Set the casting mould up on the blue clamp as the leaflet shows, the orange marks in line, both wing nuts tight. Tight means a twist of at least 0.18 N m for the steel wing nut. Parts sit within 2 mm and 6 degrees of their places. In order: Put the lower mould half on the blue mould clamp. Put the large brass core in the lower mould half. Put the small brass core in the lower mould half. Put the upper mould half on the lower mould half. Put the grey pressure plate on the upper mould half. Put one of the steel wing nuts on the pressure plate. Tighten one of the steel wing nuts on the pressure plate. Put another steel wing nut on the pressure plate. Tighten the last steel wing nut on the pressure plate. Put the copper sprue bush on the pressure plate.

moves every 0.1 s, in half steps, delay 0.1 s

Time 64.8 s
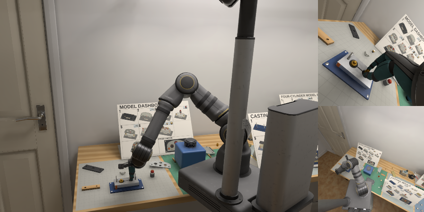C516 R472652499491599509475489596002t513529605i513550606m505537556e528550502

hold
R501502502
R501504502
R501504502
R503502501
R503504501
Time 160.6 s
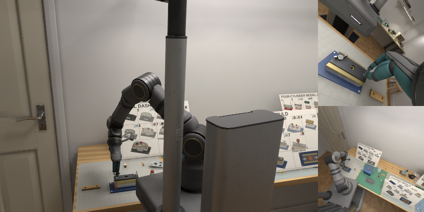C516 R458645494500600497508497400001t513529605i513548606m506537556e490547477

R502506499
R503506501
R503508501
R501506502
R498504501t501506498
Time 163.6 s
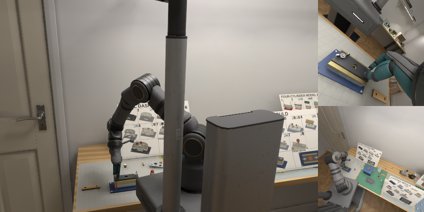C516 R458647494500600498508498400000t514530605i513547606m506537555e489548477

Rt499504499i501496499
Rt500501500i500499500
Rt500499500i500501500
Rt500498500i500501500
Rt500498500i500502500
Rt500497500i499503500
Rt500493500i499509499m500500502
Rt499490500i499512499m500499503
Rt500493499i500509499m500499504
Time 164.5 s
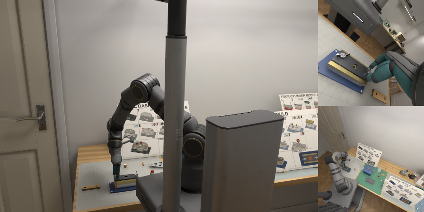C516 R458648494500600498508498400008t514524605i513553606m506537556e489548477

Rt499496500m500499503
Rt500499500m499500504
hold
R494496501
R475492500503500501500
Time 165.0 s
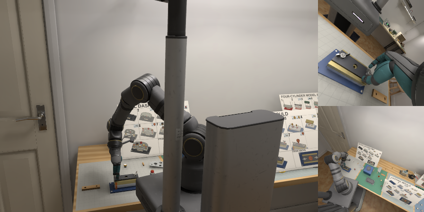C516 R458648495500600498508498400017t513519605i513560605m505536562e489548477

R459488505504500500500
R459492516504500500500
R469496531
R485498543
R503498546
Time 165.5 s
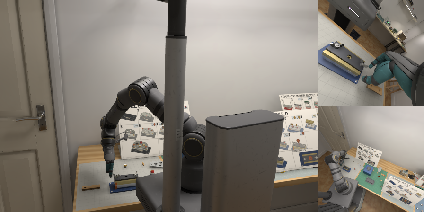C516 R450646498500600500509500400017t513519605i513560605m505536562e486551477

R523500540
R534500527
R540498510
R539498496
R534498488
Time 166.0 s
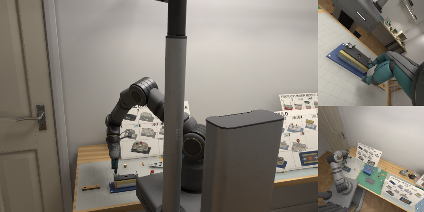C516 R456646504500600500508500400017t513519605i513560605m505536562e487552481

R526500481
R518500476
R508500473
R499500473
R489500476
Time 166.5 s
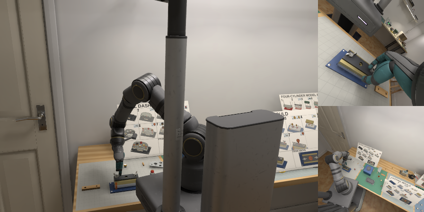C516 R460646499500600500508500400016t513519605i513558605m505536562e490548478

R482500485i499503501
R477500492i499504501
R477498499
R476498507
R479500512i499502500
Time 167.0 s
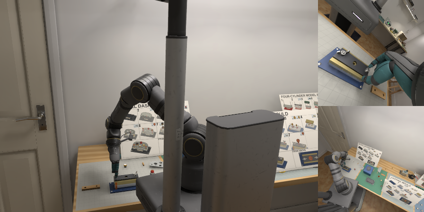C516 R456646497500600500509500400017t513519605i513561606m505536562e488548477

R483500519i499500500
R489500525
R498500529i499497500
R509500527i500495499
R518498524i500494499
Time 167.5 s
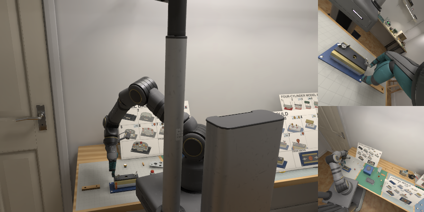C516 R453646501500600500509500400019t513519605i512565606m505536562e487551479

R526500518i501493499
R533500509i501493499
R536500498i501493499
R532498487
R522500478
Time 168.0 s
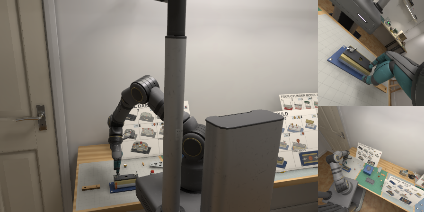C516 R458646503500600500508500400015t513519605i512557605m505536562e488550480

R509500472500500500500
R498500471i500503501
R489500476i500505501
R482500485i500506502
R477500492i500507501
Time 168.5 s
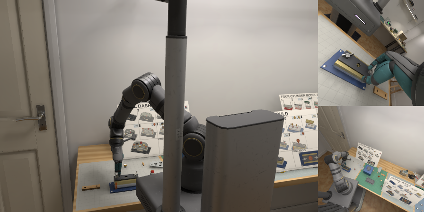C516 R459646497500600500508500400014t513519605i514554604m505536562e490547477

R477500499i499507501
R475500505i499506501
R477500513i498504500
R481500520
R489500525i499499499
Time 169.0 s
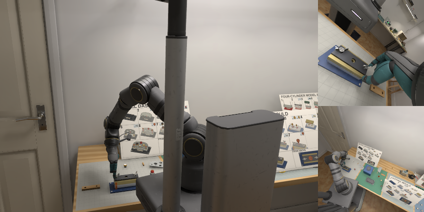C516 R454646498500600500508500400019t513519605i513564606m505536562e488549477

R499500526i499497500
R509500527i500495500
R518498524i500493500
R527500519i501491499
R533500509i501491499
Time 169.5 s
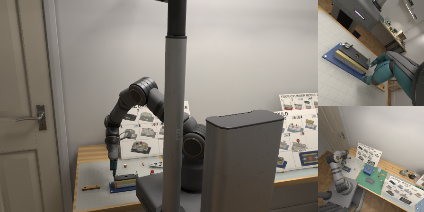C516 R454646503500600500508500400019t513519605i511565606m505536562e487552480

R536500498i502492499
R532498487i501493499
R521500477
R509500472
R498502471i500503501
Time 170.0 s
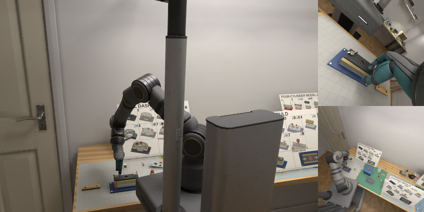C516 R460646501500600501508501400013t513519605i513553604m505536562e489548479

R489500476i500505501
R482500485i500507501
R477500492i500508501
R477500499i499509501
R475500505i498507501
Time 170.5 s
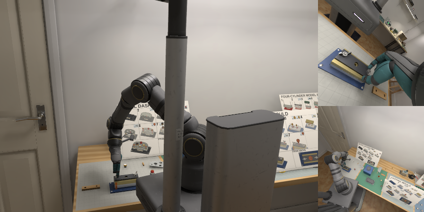C516 R457647497500600500508500400015t513519605i514557605m505536562e489548477

R476500511i498505501
R480500518
R489500525i499499500
R500500528i499496500
R510500529i499495499
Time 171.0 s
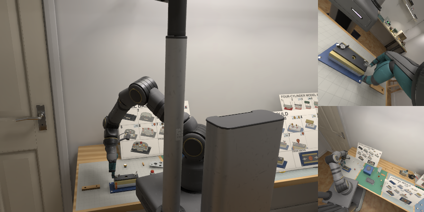C516 R453647500500600500508500400020t513519605i512566606m505536562e487551478

R518500524i500493499
R526500518i501492499
R532498507i501491499
R535500496i501492499
R532500487
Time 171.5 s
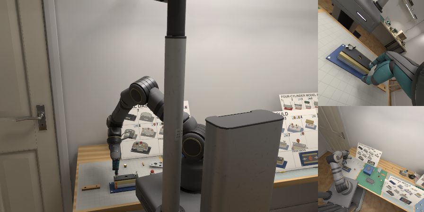C516 R457647503500600500508500400017t513519605i512561605m505536562e488551480

R522500478i501496500
R510500474
R498500471i500503501
R489500476i500505501
R482500485i500507501
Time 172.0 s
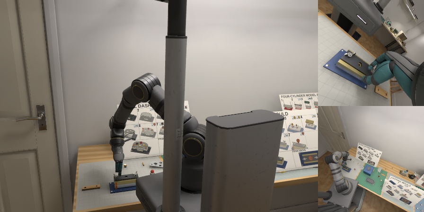C516 R460647498500600500508500400013t513519605i513553604m505536562e489548478

R477500492i499508501
R476500498i499508501
R475500505i498506501
R477500513i498504500
R483500519
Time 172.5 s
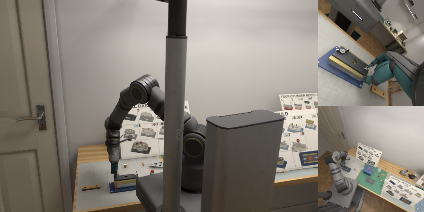C516 R455647497500600500508500400018t513519605i513563606m505536562e488549477

R489500525i499499500
R497500523i500497500
R500498516i500495500
Ri500493499
R501500506i500492499
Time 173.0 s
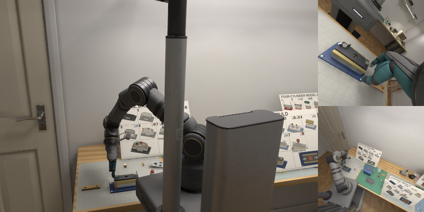C516 R453647501500600500508500400020t513519605i512566606m505536562e487552479

Ri500492499
R502500503i501492499
Ri501492499
R504498503i501492499
R507498505
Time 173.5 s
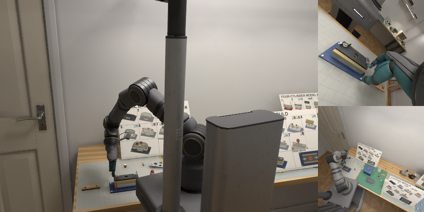C516 R453647501500600500508500400017t513519605i512561605m505536562e487552479

R509500508
R513500511i501495499
R513498511
R515498510i501496499
R516498507
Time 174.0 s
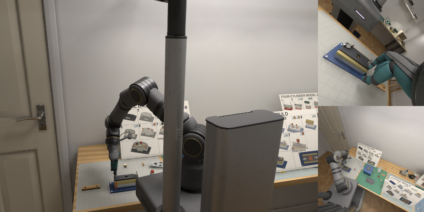C516 R455647503500600500508500400016t513519605i513558605m505536562e487552480

R516500505i501498500
R516500500
R516500496i500500501
R515500494i500502501
R514500492
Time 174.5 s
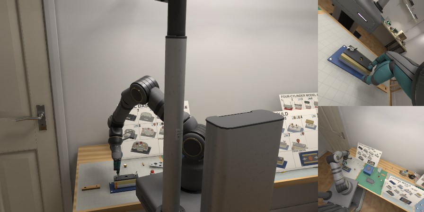C516 R458647503500600501508501400014t513519605i513555605m505536562e488550480

R513500490i500504500
R509500488i500504500
R508500486i500505500
R504500486i500506501
R501500486
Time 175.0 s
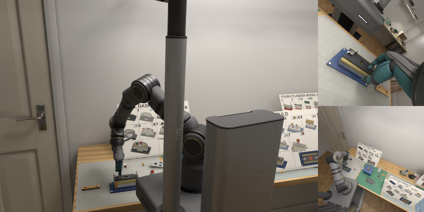C516 R460647501500600500508501400015t513519605i513556605m505536562e489549479

R498500488i499507501
R495500487
R494498490
R491498492i499505500
R490498494500506500500
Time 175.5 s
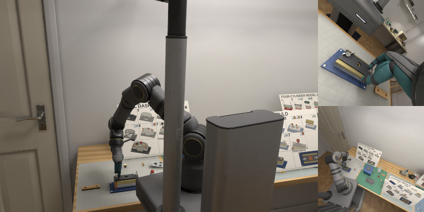C516 R459647498500600500508500400017t513519605i513561605m505536562e489548478

R493500495500520500500
R498498497500534500500
R501498497501542502500i498503501
R499498498501544502500
R499498498500544500500i498503500
